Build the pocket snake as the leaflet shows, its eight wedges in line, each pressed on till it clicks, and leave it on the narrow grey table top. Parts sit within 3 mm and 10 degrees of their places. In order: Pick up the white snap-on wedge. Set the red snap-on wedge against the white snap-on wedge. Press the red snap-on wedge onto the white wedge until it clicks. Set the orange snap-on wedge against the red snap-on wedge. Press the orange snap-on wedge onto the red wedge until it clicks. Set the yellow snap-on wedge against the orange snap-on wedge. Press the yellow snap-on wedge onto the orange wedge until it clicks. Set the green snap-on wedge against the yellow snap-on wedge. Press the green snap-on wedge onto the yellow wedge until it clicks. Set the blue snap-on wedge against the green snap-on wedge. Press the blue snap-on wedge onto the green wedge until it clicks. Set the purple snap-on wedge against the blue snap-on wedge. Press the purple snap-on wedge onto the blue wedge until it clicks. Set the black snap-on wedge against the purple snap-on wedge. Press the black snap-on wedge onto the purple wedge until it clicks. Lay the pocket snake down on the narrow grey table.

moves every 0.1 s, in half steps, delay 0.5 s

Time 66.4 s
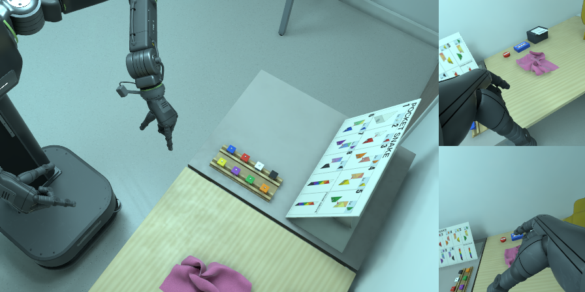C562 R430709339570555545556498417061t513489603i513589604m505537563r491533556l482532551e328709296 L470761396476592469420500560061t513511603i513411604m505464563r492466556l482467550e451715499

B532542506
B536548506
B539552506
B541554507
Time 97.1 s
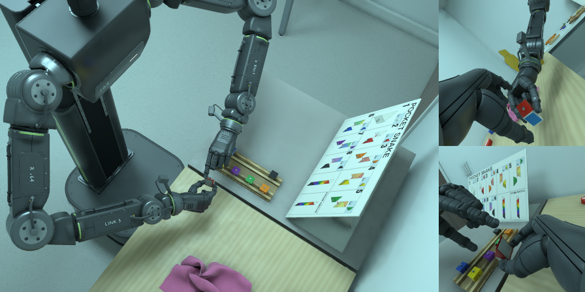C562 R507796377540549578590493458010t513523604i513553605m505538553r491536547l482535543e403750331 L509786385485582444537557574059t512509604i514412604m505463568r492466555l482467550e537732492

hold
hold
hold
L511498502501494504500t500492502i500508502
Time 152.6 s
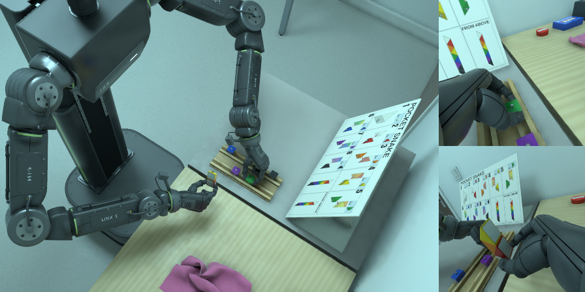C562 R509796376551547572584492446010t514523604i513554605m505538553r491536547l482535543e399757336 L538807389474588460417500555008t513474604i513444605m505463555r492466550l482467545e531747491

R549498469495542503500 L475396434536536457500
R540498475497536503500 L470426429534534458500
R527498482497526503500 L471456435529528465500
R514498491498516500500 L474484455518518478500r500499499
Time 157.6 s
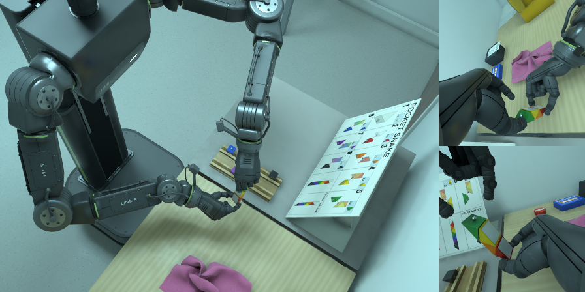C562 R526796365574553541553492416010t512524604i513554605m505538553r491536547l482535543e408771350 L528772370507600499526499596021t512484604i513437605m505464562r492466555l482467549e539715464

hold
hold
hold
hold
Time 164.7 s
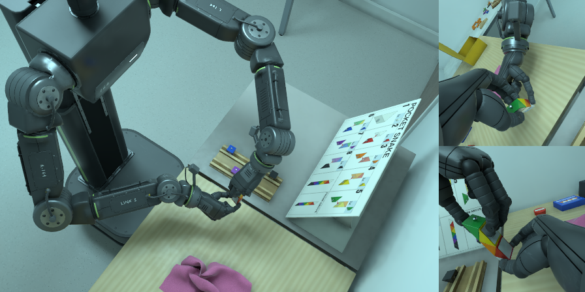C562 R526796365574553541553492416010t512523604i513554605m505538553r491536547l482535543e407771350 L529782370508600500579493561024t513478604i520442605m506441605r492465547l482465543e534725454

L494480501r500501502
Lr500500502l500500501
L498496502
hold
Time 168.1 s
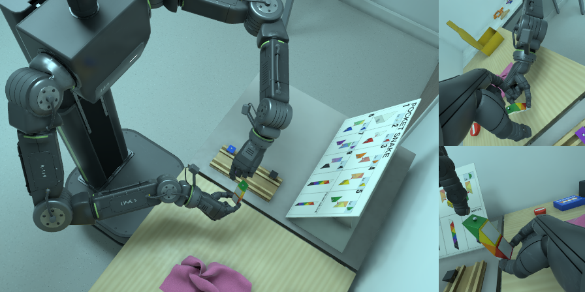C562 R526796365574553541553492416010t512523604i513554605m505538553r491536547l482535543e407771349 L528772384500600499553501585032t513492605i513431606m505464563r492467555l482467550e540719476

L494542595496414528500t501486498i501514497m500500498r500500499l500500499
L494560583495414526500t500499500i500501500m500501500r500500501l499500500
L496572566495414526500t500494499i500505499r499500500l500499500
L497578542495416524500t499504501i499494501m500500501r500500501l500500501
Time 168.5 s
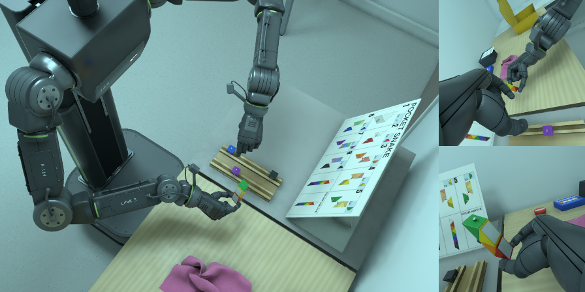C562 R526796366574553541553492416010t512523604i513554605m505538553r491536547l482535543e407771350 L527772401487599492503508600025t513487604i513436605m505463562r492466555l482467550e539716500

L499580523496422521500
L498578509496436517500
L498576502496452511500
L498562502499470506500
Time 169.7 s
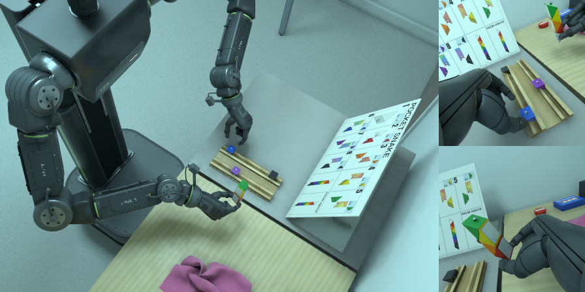C562 R526796366574553541553492416010t512523604i513554605m505538553r491536547l482535543e408771350 L526801418479592468417500555020t512483605i513438605m505463562r492466556l482467550e527738517

L498498498
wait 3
L498504498e505498493
L497512495
L496524491
L493530487498500502500
L491534488
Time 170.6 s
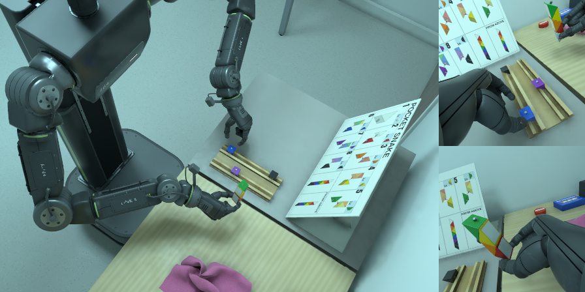C562 R526796366574553541553492416010t512523604i513554605m505538553r491536547l482535543e408771350 L526801418479592468417500555020t512483605i513438605m505463562r492466556l482467550e527738517

L491534488
L492530490
L492524492t500496500i500502500
Lt500494500i500504500
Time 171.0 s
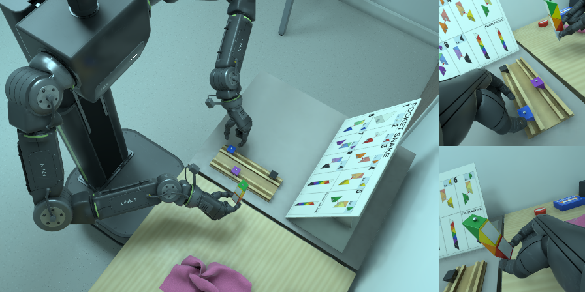C562 R526796366574553541553492416010t512523604i513554605m505538553r491536547l482535543e408771350 L526805417478592467417500555020t512483605i513438605m505463562r492466556l482467550e528740515

L496506499498500500500t500494500i500504500
Lt500495500i500504500
Lt500495500i500504500
Li500504500
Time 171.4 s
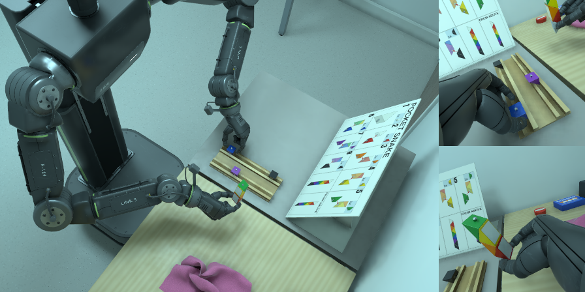C562 R526796366574553541553492416010t512523604i513554605m505538553r491536547l482535543e408771350 L525810415477592467417499555020t512483605i513438605m505463562r492466556l482467550e527744512

L500498500t500498499i500502499
Lt501492497i501508498m500500498r500500498l500500499
Lt501486495i502513496m500500497l501500498
Rt502514496 Lt501485495i502514496r500500497
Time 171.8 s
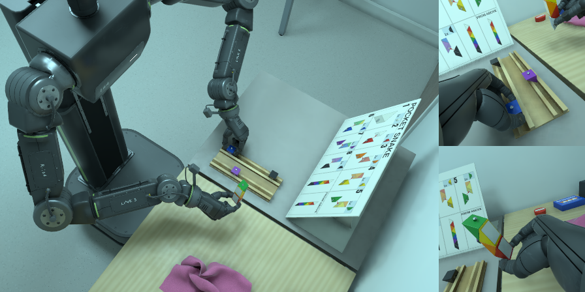C562 R526796366574553541553492416010t512523604i513554605m505538553r491536547l482535543e408771350 L524811414477591466417500555011t513476605i513443605m505463562r492466556l482467550e527744512

Lm500500497l501500498
Lt501487496r500500498l501500498
R498498500500498500500 L498496500m500500497r500500498l500500498
R491498504500494500500 L498484500r500500498l500500498
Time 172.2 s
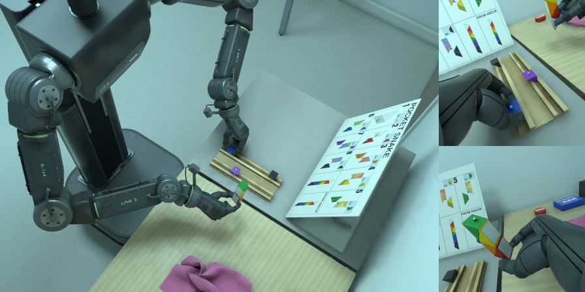C562 R526796366574553541553492416010t512523604i513554605m505538553r491536547l482535543e408771350 L524811414477591466417500555009t513475604i513444605m505463561r492466554l482467549e527744512

R484500510502486498500 L498464500
R469500519503476495500 L498432500m500500498r500500498l500500498
R457500526505468493500 L496406501500504498500e517450513
R449500529505462493500 L496386501497512495500
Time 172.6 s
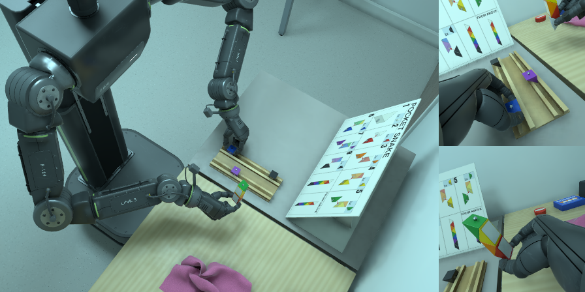C562 R526796366574553542553492416010t513523604i513554605m505538553r491536547l482535543e408771349 L524811414477591466417500555008t512474604i513444605m505463557r492466552l483467547e527744512

R446502532505458493500 L498380500495522489500t502487496m500500498r499499498l500499499
R446500532505456493500 L498376500492536481500
R448500532507458492500 L498378500489548476500
R457500526505466495500 L496388501485564468500
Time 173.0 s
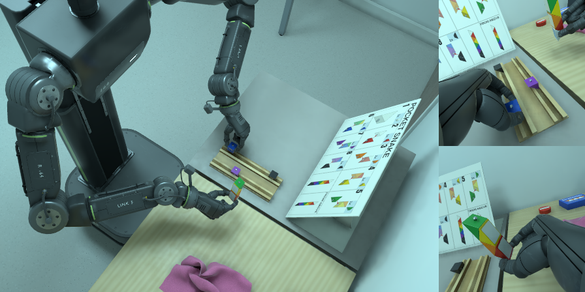C562 R521796369570551551563491422010t513523604i513554605m505538553r491536547l482535543e404768346 L525801414477591466417500556008t512474604i513444605m505463555r492466550l482467545e528740514

R467500519503474497500 L496404501482576463500
R482498510 L496436501479584460500m500499499r500499499l500499499
L496464501479584460500e503438512
L498486500480574465500e511436495
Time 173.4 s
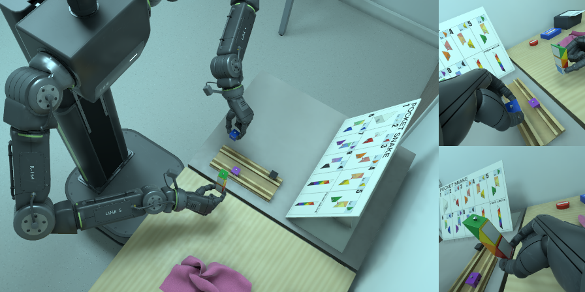C562 R512796375557546568579490440010t513523604i513554605m505538553r491536547l482535543e399762340 L524780414480592466429510570008t513475604i513444605m505463553r491465548l482466544e530728519

R498500500 L502492502483558471500e515444482
L506498501486546474500e508476490
L504498499489540478500
L498500500488550474500
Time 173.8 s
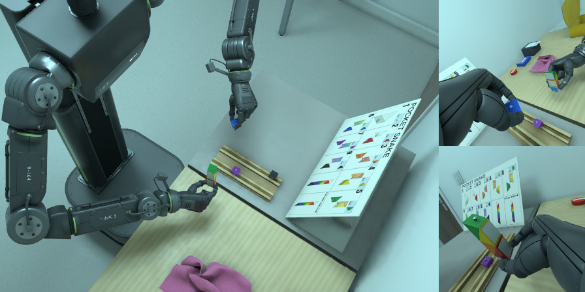C562 R508796377550545574585490449010t513523604i513554605m505538553r491536547l482535543e398758337 L523768415485592465473530591009t513475604i513444605m505462553r491465547l482465543e529718524

L496500501483568467500
L497498503479584460500
L496498501476592456500
L495498495476592454500
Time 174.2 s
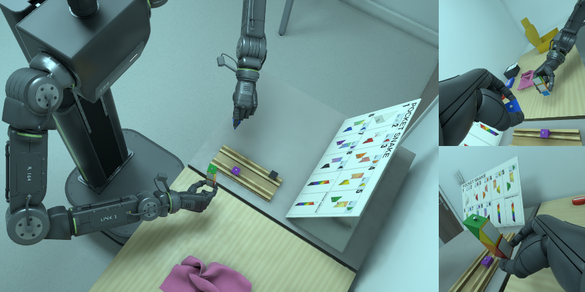C562 R508796377550545574585490449010t513523604i513554605m505538553r491536547l482535543e398758336 L525767414489591461512540591009t513475604i513444605m505462552r491465547l482465543e530712523

L491500488476592454500
L481500471478592454500
L468500446478592454500
L457500423480590453500e537504367
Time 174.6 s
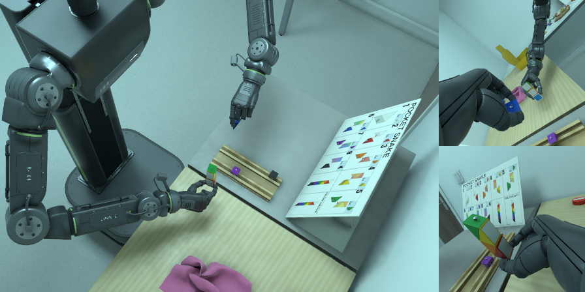C562 R508796377550545574585490449010t513523604i513554605m505538553r491536547l482535543e398758336 L524767415490589455561541568009t513475604i513444605m505462552r491465547l482465543e531721520

L449498409480586455500e531490352
L446498403481578459500e520484348
L444498402484566465500e507486353
L447500409488552472500
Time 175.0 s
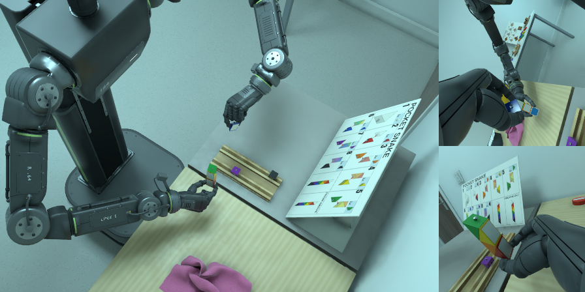C562 R508796377550545574585490449010t513523604i513554605m505538553r491536547l482535543e398758336 L522767410488585449593528524009t513475604i513444605m505462552r491465547l482465543e536726507

L452502422491536479500e491488391
L468510446493524485500e490488426
L484520473e494490462
L497526497e497498488
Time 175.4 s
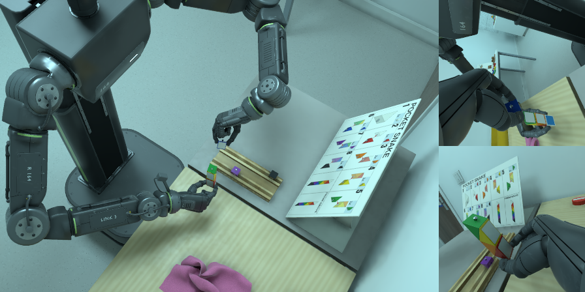C562 R508796377550545574585490449010t513523604i513554605m505538553r491536547l482535543e398758337 L513767393483583446597504475009t513475604i513444605m505462552r491465547l482465543e540724482

L502528508
L502524510
hold
L501506504
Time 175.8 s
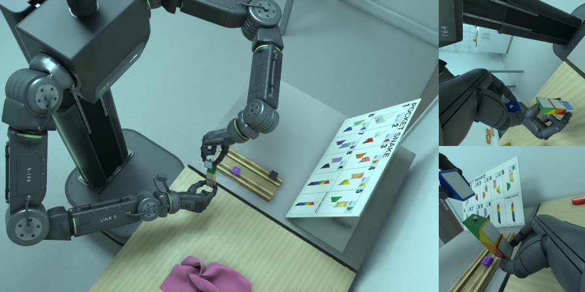C562 R508796377550545574585490449010t513523604i513554605m505538553r491536547l482535543e398758337 L507769382481582446590493458009t513475604i513444605m505462552r491465547l482465543e538722467

hold
hold
hold
hold
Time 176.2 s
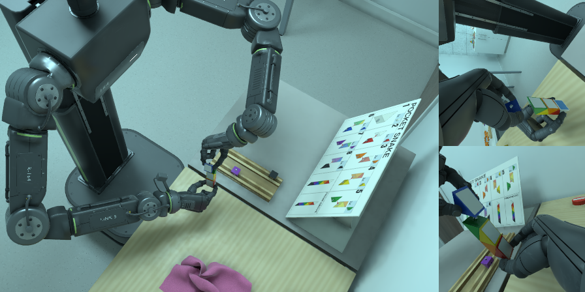C562 R508796377550545574585490449010t513523604i513554605m505538553r491536547l482535543e398758337 L507773383481582446590492458009t513475604i513444605m505462552r491465547l482465543e538724467

hold
L499498504
hold
Lt501488497i502514496r500499500
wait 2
L500502502500502500500
L504502501502504502500
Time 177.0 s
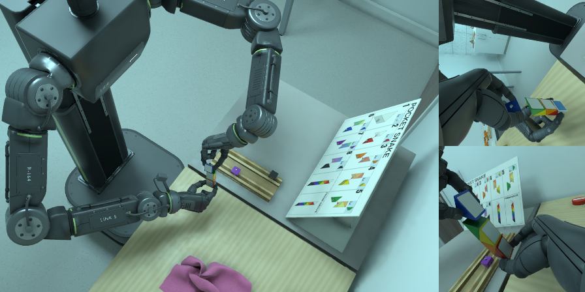C562 R508796377550545574585490449010t513523604i513554605m505538553r491536547l482535543e398758337 L507773383482582446590492458009t513475604i513444605m505462552r491465547l482465543e538724467

L506504501
L506504501503502503500
L504504501502502502500t501486496
L503504503
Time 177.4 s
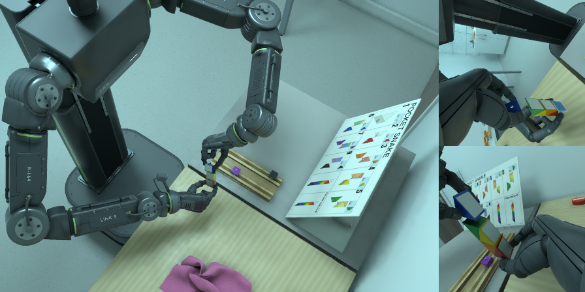C562 R508796377550545574585490449010t513523604i513554605m505538553r491536547l482535543e398758337 L507773383482582446590492458009t513475604i513445605m505462552r491464547l482465543e538724467

L501506504
L499506506
L501506506
L501504506
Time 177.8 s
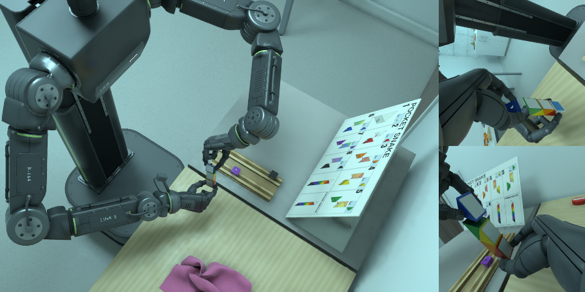C562 R508796377550545574585490449010t513523604i513554605m505538553r491536547l482535543e398758337 L509774383479583448590495456009t513475604i513445605m505462552r491464547l482465543e538725466

hold
hold
R498498502 L498500502
hold
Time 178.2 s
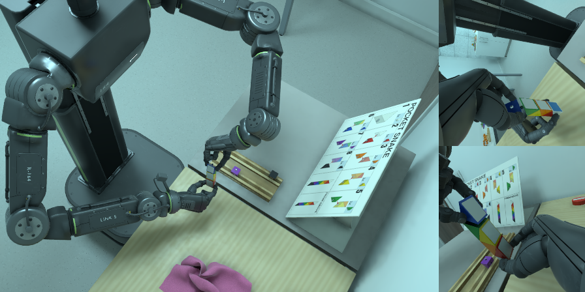C562 R508796377550545574585490449010t513523604i513554605m505538553r491536547l482535543e398758337 L509775383479583448589495455009t513475604i513445605m505462552r491464547l482465543e538725466

hold
Lt501493498i501507498
L498500502502500500500t501500500i500501500
Lt500501500i500499500
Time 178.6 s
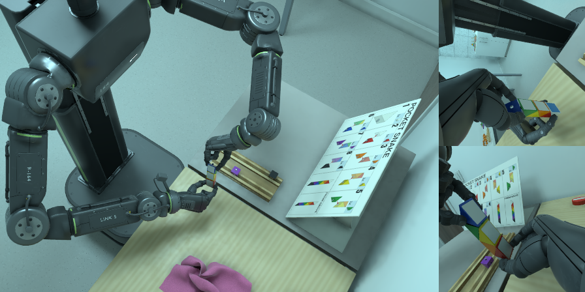C562 R508796377550545574585490449010t513523604i513554605m505538553r491536547l482535543e398758337 L509776384479583448589495455009t513475604i513445605m505462552r491464547l482465543e538725466

Lt500502500i500498500
Lt500502500i500498500
Lt500503500i500498500
Lt500506500i500495500m500501504r500502502l500500502
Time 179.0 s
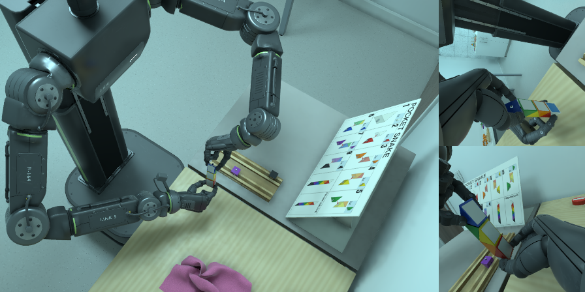C562 R508796377550545574585490449010t513523604i513554605m505538553r491536547l482535543e398758337 L509776384479583448589495455010t513476604i513444605m505462552r491464547l482465543e538725466

L498496502i500496500m500500505r500501502l500501503
L499490506m500500506r500502506l500502505
L503482512i499499500m500500505
L506474517m500501504r500500503l500500503e507474515
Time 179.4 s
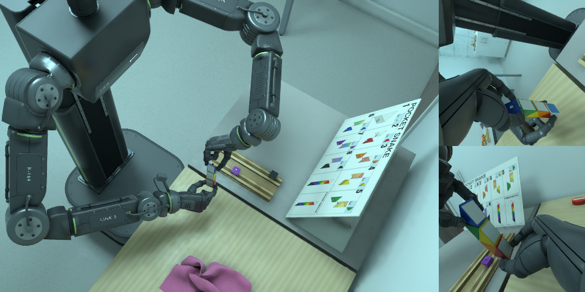C562 R508796377550545574585490449010t513523604i513554605m505538553r491536547l482535543e398758337 L509776384479583449589495455013t513478604i513442605m505462552r491464547l482465543e538725466

L507468521500496502500m500501503r500500502l501500501e510464518
L507470521504484509500m500500502r500500502l501500501e510470527
L504476520507468521500l501500501e508490537
L503486516512446536500l500500501e504522554
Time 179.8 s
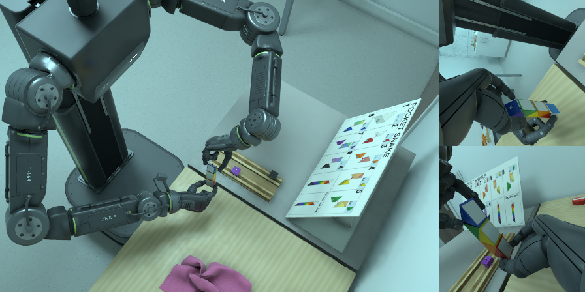C562 R508796377550545574585490449010t513523604i513554605m505538553r491536547l482535543e398758337 L509775384479583449589495455020t512483604i513438605m505463558r492466551l482467547e538725467

L502494510516426548500
L501502506520414555500
L499504506519410557500
L499504506519408559500e491530582
